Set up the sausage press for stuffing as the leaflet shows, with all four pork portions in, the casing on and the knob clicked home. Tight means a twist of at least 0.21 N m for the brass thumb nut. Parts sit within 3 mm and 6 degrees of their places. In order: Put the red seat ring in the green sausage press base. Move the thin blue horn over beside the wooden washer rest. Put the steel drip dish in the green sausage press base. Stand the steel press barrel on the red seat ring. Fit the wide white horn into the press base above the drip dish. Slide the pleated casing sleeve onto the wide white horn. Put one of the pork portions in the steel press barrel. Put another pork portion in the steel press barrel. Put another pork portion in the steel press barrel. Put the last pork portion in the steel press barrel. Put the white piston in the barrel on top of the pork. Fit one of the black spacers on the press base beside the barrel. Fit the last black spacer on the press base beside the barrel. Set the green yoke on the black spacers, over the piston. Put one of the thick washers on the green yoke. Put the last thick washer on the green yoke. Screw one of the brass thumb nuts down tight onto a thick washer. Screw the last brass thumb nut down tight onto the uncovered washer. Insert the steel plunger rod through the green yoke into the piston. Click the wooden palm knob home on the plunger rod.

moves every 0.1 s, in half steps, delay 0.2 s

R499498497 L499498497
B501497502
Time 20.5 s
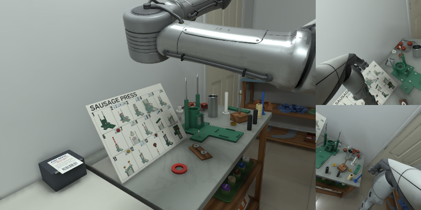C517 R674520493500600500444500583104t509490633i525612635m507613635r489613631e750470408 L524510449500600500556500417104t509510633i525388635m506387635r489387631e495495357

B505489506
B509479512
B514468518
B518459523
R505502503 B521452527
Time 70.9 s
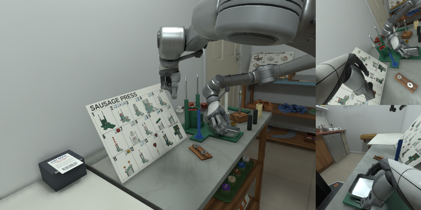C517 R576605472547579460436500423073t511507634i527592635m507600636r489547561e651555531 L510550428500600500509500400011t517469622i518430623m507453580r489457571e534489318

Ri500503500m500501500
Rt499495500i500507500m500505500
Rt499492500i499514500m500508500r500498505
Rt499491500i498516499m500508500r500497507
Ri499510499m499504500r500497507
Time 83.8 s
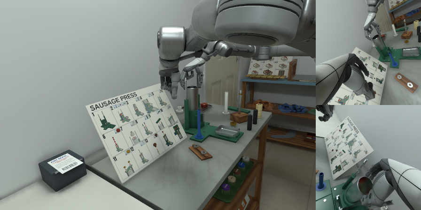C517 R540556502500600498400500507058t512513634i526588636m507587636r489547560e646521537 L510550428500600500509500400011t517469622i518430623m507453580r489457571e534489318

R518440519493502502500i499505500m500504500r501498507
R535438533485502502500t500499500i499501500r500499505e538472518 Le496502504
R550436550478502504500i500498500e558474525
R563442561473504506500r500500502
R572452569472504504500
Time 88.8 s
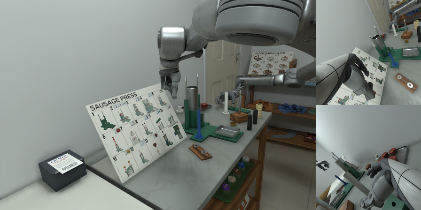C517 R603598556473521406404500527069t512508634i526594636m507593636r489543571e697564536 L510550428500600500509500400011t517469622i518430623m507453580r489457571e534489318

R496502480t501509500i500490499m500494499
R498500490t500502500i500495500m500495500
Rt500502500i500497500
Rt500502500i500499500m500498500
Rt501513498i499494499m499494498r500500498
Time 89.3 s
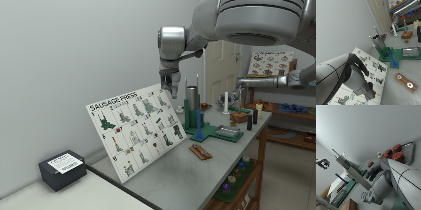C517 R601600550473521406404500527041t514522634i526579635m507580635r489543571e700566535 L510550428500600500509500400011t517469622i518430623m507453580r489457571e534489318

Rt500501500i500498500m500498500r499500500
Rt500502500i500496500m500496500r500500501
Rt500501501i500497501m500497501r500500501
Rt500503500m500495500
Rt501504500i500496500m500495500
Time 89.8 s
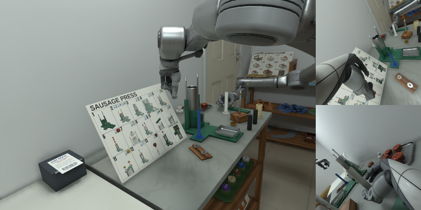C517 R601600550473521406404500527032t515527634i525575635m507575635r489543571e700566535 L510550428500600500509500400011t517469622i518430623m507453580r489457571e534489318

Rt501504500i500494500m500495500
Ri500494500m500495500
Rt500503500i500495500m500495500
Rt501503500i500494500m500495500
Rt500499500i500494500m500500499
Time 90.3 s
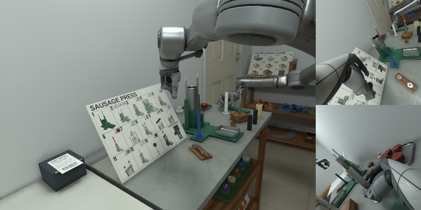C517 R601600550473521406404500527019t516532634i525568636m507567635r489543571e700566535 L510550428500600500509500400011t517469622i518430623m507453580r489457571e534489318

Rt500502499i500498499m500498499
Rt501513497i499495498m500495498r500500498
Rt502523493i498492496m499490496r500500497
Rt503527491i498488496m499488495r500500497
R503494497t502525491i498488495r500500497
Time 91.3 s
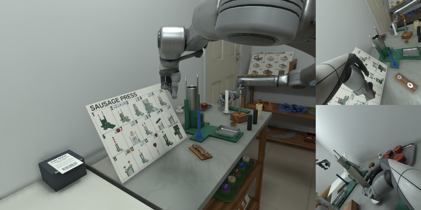C517 R601596549473522406404500527013t516534634i526564635m506563635r489543566e702565535 L510550428500600500509500400011t517469622i518430623m507453580r489457571e534489318

R498432448525488511500t502525491r500501497
R496432438529486515500t502525491r500501498
R498432434531486517500t502525491
R496432432531486517500t502525491r500502499
R497432431532486515500t502525491
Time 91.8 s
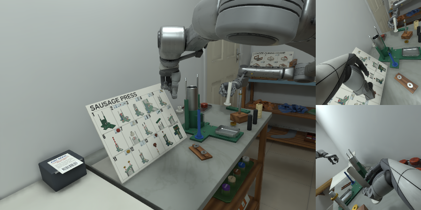C517 R600580539478537409402487518013t516534634i526564635m506563635r489545561e711557538 L510550428500600500509500400011t517469622i518430623m507453580r489457571e534489318

R497432431531486517500t502525491
R497430431531484517500t502525491e505460512
R496434432529484515500t502525491e498456514
R495438434529486515500t501525491e492462512
R491450435531486517500t501525491
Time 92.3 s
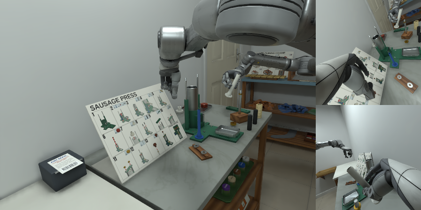C517 R599563521483560422405470498013t516534634i526564635m506563635r489547560e716547540 L510550428500600500509500400011t517469622i518430623m507453580r489457571e534489318

R485462439531486517500t501525491
R475478443531486517500t501525491
R467494447531486517500t501525491
R460510451532486515500t501525491
R454524456532486515500t501525491
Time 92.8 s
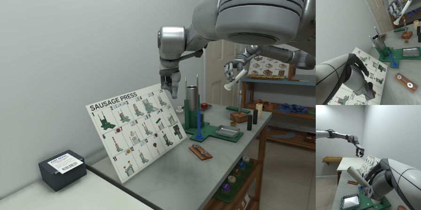C517 R595552505482578440412461475013t516534634i526564635m506563635r489547560e711539543 L510550428500600500509500400011t517469622i518430623m507453580r489457571e534489318

R447538461531486517500t501525491m500488494
R443548462531486517500t501525491
R441552464532486518500t501525491
R440554465534486516500t501525491
R440554465532488515500t501525491
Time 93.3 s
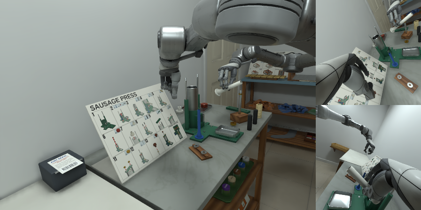C517 R581561494477590462423460451013t516534634i526564635m506563635r489547560e695544544 L510550428500600500509500400011t517469622i518430623m507453580r489457571e534489318

R444550466529488515500t500525491
R453548472526490515500t500525491
R463546478522492511500t500525491
R479544487515494508500t500525491
R493538493509496505500t500525491
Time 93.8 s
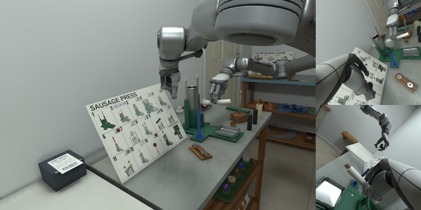C517 R565575486468593484435466432013t516534634i526564635m506563635r489547560e677552540 L510550428500600500509500400011t517469622i518430623m507453580r489457571e534489318

R500526497t500525491
R501514499t500525491
R500508500t500525491
R500504500501500501500t500525491
Rt500525491
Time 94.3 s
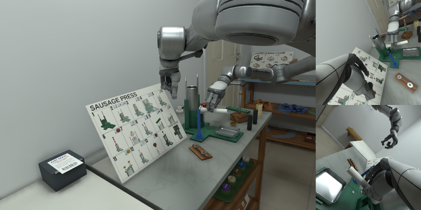C517 R561584484465593490439469427013t516534634i526564635m506563635r489547560e674557538 L510550428500600500509500400011t517469622i518430623m507453580r489457571e534489318

Rt500525491
Rt500525491
Rt500525491
R503500500t500525491
Rt500525491
R503498500t500525491
Rt499525491
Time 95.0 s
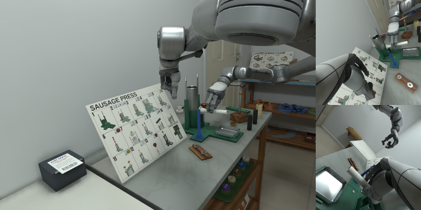C517 R561585484464593491439469427013t516534634i526564635m506563635r489547560e674557538 L510550428500600500509500400011t517469622i518430623m507453580r489457571e534489318

R504498501t499525491
R504498501t499525491
Rt499525491
Rt499525491
Rt499525491
R503498500t499525491
R503500500501500501500t499525491
R503502497503502505500t499525491i498488496
R504504496506502508500t499525491
R504506496508502509500t499525491
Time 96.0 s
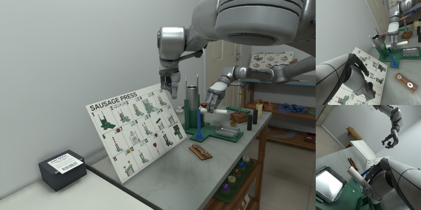C517 R561585484464593491439469427013t516534634i526564635m506563635r489547560e675557538 L510550428500600500509500400011t517469622i518430623m507453580r489457571e534489318

R503506497505502507500t499525491
R501508499t499525491
R500508500501500501500t499525491
R500506500t499525491
R501506501t499525491
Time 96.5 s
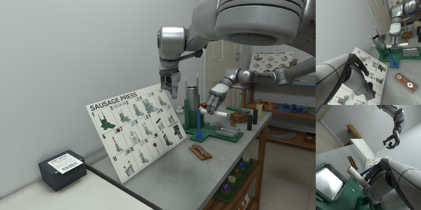C517 R561587484459591495440469427013t516534634i526564636m506563635r489547560e676561536 L510550428500600500509500400011t517469622i518430623m507453580r489457571e534489318

R500508503t499525491
R500508503t498525491
R500506500t498525491
R501504499t498525491
R503506500t498525491
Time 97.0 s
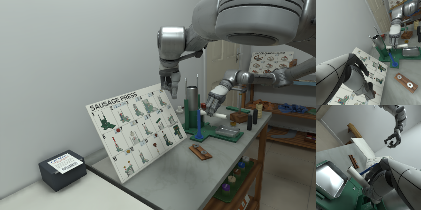C517 R560589484459591496440469426013t516534634i526564635m506563635r489547560e676562536 L510550428500600500509500400011t517469622i518430623m507453580r489457571e534489318

R503506500t498525491
R503506500t498524491
R503506500t498524491
R503508500t498525491
R503510500t498525491
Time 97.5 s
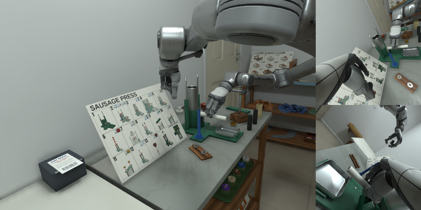C517 R560591484459591496440469426013t516534634i526564635m506563635r489547560e677563535 L510550428500600500509500400011t517469622i518430623m507453580r489457571e534489318

R503508500t498524491
R503508500t498524491
R503508500t498524491
R503508500t498524491
R503508500t498524491
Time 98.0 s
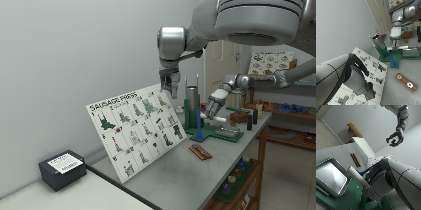C517 R561594484459591496440469426013t516534634i526564635m506563635r489547560e677564535 L510550428500600500509500400011t517469622i518430623m507453580r489457571e534489318

R501510499t498524491
R501510499t498524491
R503508500t498524491
R503508500t498524491
R503506500t497524491
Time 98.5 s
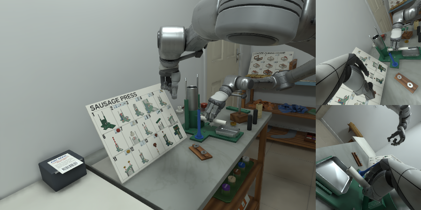C517 R560597484459591496440469426013t516534634i526564636m506563635r489547560e677566534 L510550428500600500509500400011t517469622i518430623m507453580r489457571e534489318

Rt497524491
Rt497524491
R503498500t497524491
Rt497524491
Rt498513496i499494498m500494497
Rt500501500i500499500m500499500
Rt500499500i500501500m500501500
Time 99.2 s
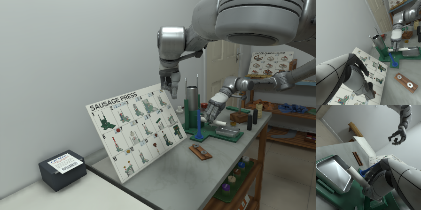C517 R561598484459591496440469426013t516534634i526564636m506563635r489547560e678567533 L510550428500600500509500400011t517469622i518430623m507453580r489457571e534489318

Ri500501500
Rt500500499i500501500m500501500
Ri500501500m500501500
Rt499496500i500505500m500505500
Rt499492500i500510500m500510500r500498505
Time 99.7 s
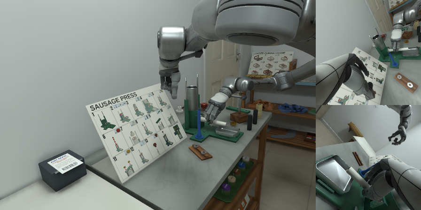C517 R561598484459591496440469426018t515531634i526565636m506565635r489547560e678567533 L510550428500600500509500400011t517469622i518430623m507453580r489457571e534489318

Rt499494500r500497507
Rt500498500i500505500r500497507
Rr500499506
Rr500500504
R504490501
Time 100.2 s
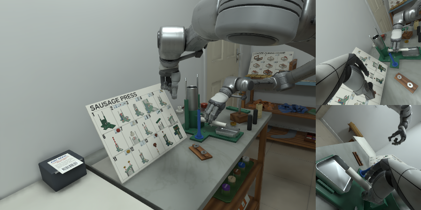C517 R561598484459591496440469426034t514525634i526575636m506575635r489543568e678567533 L510550428500600500509500400011t517469622i518430623m507453580r489457571e534489318

R507476504
R510462509r500500501
R512452511
R515448513
R518450519500504497500
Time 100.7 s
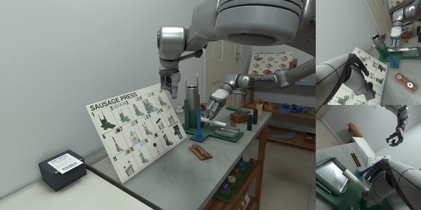C517 R562593486459591496440469426033t515526634i526575636m506575635r489544571e679564535 L510550428500600500509500400011t517469622i518430623m507453580r489457571e534489318

R524452527498508496500
R532452539498512493500
R543454554497518489500
R550454564495524485500
R556454569496528483500
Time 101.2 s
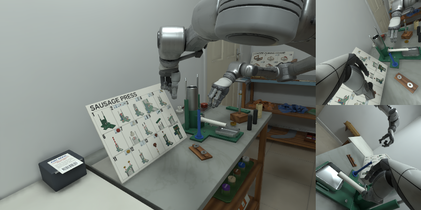C517 R568580494462593498433471431033t515526634i526575636m506575635r489544571e684555540 L510550428500600500509500400011t517469622i518430623m507453580r489457571e534489318

R557454572496528483500
R557454572495528485500
R557454572496528483500
R557454572495528482500
R557454572495528482500
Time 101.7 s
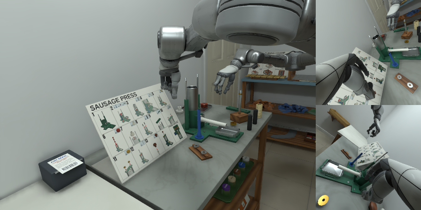C517 R584568513476597502414479452033t515526634i526575636m506575635r489544571e699541545 L510550428500600500509500400011t517469622i518430623m507453580r489457571e534489318

R555454573496528483500
R554454572496528483500
R550458564496526486500
R543464554498522487500e527452497
R535472545498516487500
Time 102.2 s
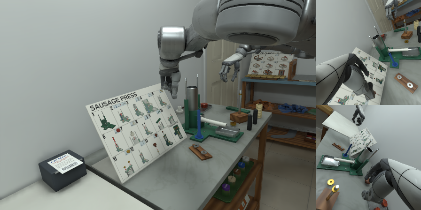C517 R599556532491600501403492477033t515526634i526575636m506575635r489544571e713524545 L510550428500600500509500400011t517469622i518430623m507453580r489457571e534489318

R526478531500512492500
R518486522500508494500
R512490513500506497500
R507494507
R504496504
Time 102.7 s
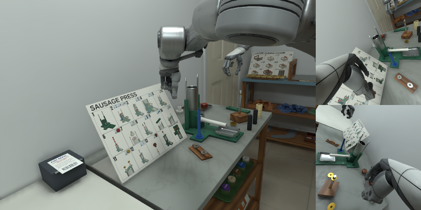C517 R607550542499600500401499490033t515526634i526575636m506575635r489544571e718515544 L510550428500600500509500400011t517469622i518430623m507453580r489457571e534489318

R504496501499502499500
hold
R501498499
hold
hold
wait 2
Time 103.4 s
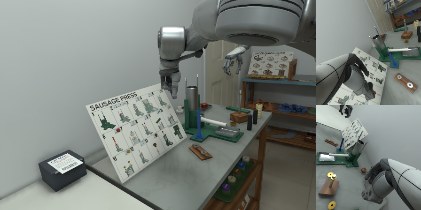C517 R607549543500600500400500492033t515526634i526575636m506575635r489544571e719514544 L510550428500600500509500400011t517469622i518430623m507453580r489457571e534489318

R500500497
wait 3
R501494499 L501494499
R501480499e496486502 L501480499e498480506
R501464499e496468502 L501464499e498462506
R503452497e496458502 L503452497e498456506
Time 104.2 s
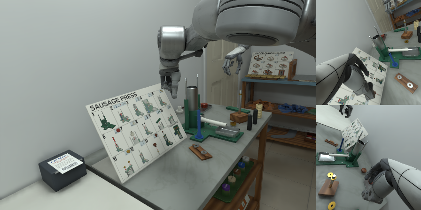C517 R607549543500600499400500492033t515526634i526575636m506575635r489544571e719514544 L510549428500600500509500400011t517469622i518430623m507453580r489457571e534489318

R504448498e493460502 L503450497e499460504
R501454499e493464502 L501456499e498464506
R501464499e495468503 L500462500e495466506
R501474499e496470502 L501472499e495464506
hold
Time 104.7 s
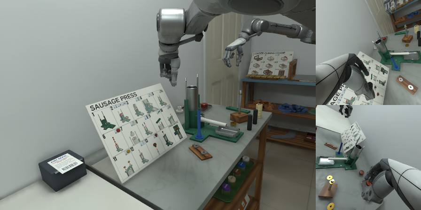C517 R607537543500600500400500492033t515526634i526575636m506575635r489544571e719504544 L510537428500600500509500400011t517469622i518430623m507453580r489457571e535478318

hold
hold
hold
hold
B500500498
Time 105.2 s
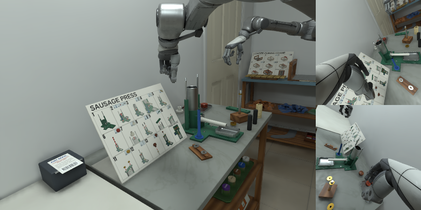C517 R607535543500600499400500492033t515526634i526575636m506575635r489544571e719500544 L510535428500600500509500400011t517469622i518430623m507453580r489457571e534474318

L503498500 B503500488
B506501471
B509502455
B512502443
B514502437
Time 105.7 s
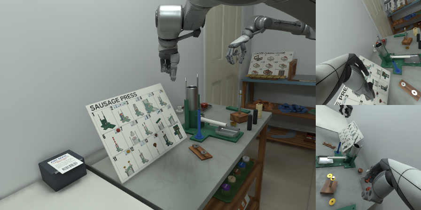C517 R615535547500600500400500498033t515526634i526575636m506575635r489544571e724500542 L511535438500600500503500400011t517469622i518430623m507453580r489457571e530474325

B513502438
B511501444
B509501455
B506501472
B503500488
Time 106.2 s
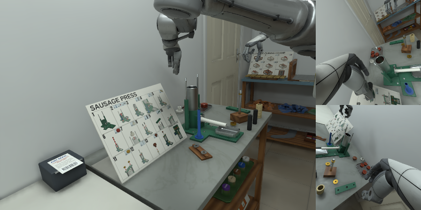C517 R644535560500600499402500519033t515526634i526575636m506575635r489544571e750500531 L520535476500600500481500402011t517469622i518430623m507453580r489457571e513474360

hold
hold
hold
hold
hold
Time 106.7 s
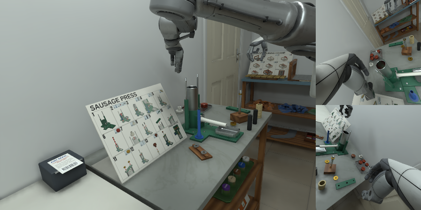C517 R649535561500600500403500523033t515526634i526575636m506575635r489544571e756500527 L522535481500600500478500402011t517469622i518430623m507453580r489457571e511474370

E510505
E528515
E543523
E541522
hold
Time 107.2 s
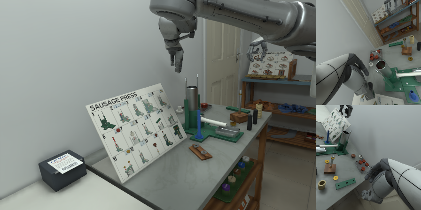C517 R649535561500600500403500523033t515526634i526575636m506575635r489544571e756500527 L522535481500600500478500402011t517469622i518430623m507453580r489457571e511474370

hold
hold
hold
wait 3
R499508494494498501500t499497500i500504500m500503500 L495502482t499504500i499496500
R497518493490496500500t499493500i500507500m500507500 L488506465t499506500i499494500
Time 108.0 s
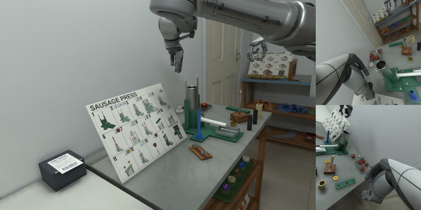C517 R649535561500600500403500523033t515526634i526575636m506575635r489544571e756500527 L522535481500600500478500402011t517469622i518430623m507453580r489457571e511474369

R495530489483496500500t499491500i500509500m500509500 L478508447
R493540486477494501500 L470512431
R490552483473492501500 L464516415
R488560485468490500500 L460518405
R488562482466490501500 L460520403
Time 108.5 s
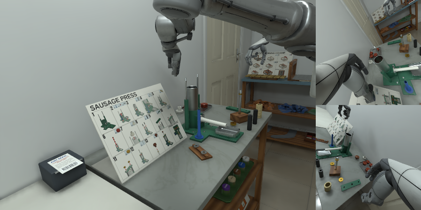C517 R648541559499599487402502519049t513518634i526584636m506584635r489544571e754504529 L517537471500600500478500402019t516474622i517424623m507453580r489457571e513474359

R488564482466490501500 L461518408
R488564482467490502500 L464516418
R487564484467490502500 L470514427
R488564482466490501500 L476510443
R488564482466490501500 L482506459
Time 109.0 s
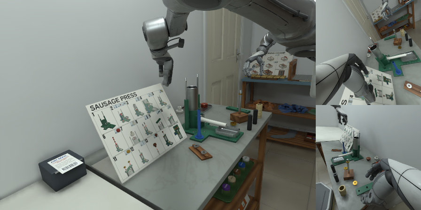C517 R644558553501590457400505508051t513517634i526584636m506585635r489544571e746517532 L506542447500600501478501402020t516475622i517424623m507453580r489457571e522472340

R488566482466492501500 L491504474
R488566482466492501500 L496502485
R489566480467490502500 L500500490
R487566479467490502500e438550502 L500498493
R486562481468490500500
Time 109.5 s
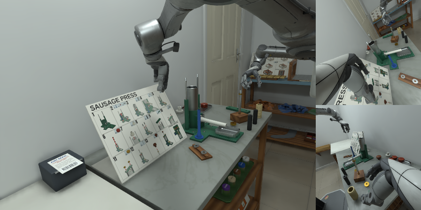C517 R641575547505572431400505498051t513517634i526584636m506585635r489544571e734532534 L502544436500600500478500402020t516475622i517424623m507453580r489457571e526471334

R489560480470490501500
R492554476474492502500
R496546471480494501500
R500532468487496498500
R503520471494498498500
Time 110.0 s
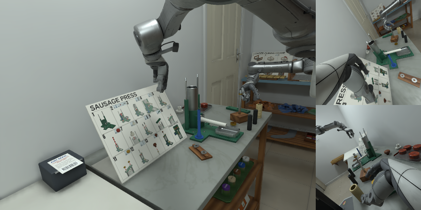C517 R637592541511549413401501488051t513517634i526584636m506585635r489544571e718546533 L501545436500600500478500402020t516475622i517424623m507453580r489457571e527471334

R505512479
R505506486499500502500
R503502492
R502502497
R502500497
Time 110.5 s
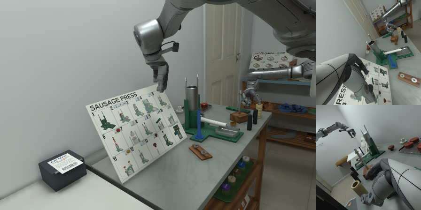C517 R638597535513543410401500486051t513517634i526584636m506585635r489544571e717551530 L502544436500600500478500402020t516475622i517424623m507453580r489457571e527471334

hold
hold
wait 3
R504498501 L503498499
L504498501
hold
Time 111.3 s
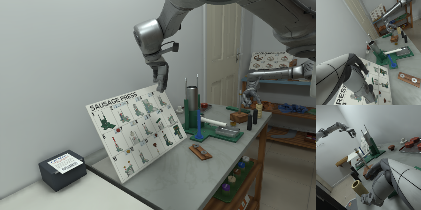C517 R638597534513543410401500486051t513517634i526584636m506585635r489544571e718551530 L501545436500600500478500402020t516475622i517424623m507453580r489457571e527471334

hold
hold
R502504487
R502510475
R507514468498498499500
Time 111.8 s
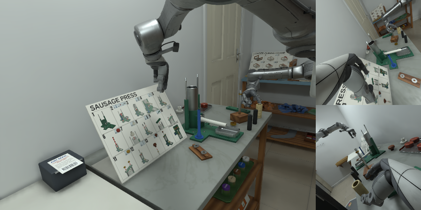C517 R638597534513543410401500486051t513517634i526584636m506585635r489544571e718551530 L502545436500600500478500402020t516475622i517424623m507453580r489457571e527471334

R507514468
R504514469
R506512470
R506508477
R505504486e504498501
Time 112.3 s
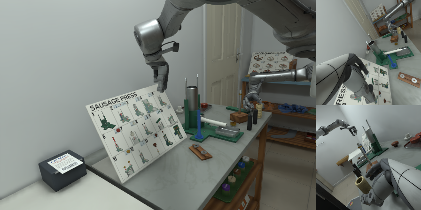C517 R639602526514542410401500485051t513517634i526584636m506585635r489544571e722554527 L502545436500600500478500402020t516475622i517424623m507453580r489457571e527471334

hold
hold
hold
Rt501504500i500496500m500497500
Rt501506500i500494500m500495500
hold
